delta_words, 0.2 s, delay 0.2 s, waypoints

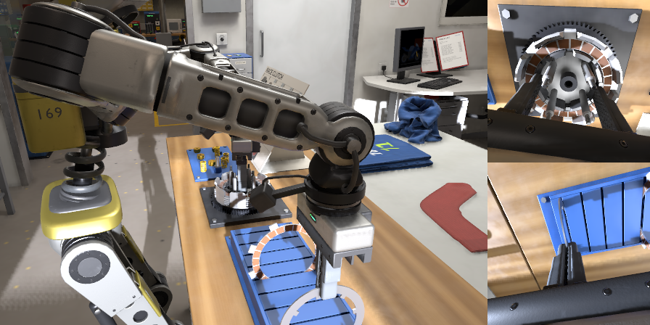R 102 337 398, 0 100 0, -24 0 97, 1. L -12 398 873, 0 100 0, -3 0 100, 73. Base. Camera 468, -1 37 93, 100 2 0

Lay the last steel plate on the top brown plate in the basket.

R up 15 tipaway 0 close 1 L up 40 B500500500
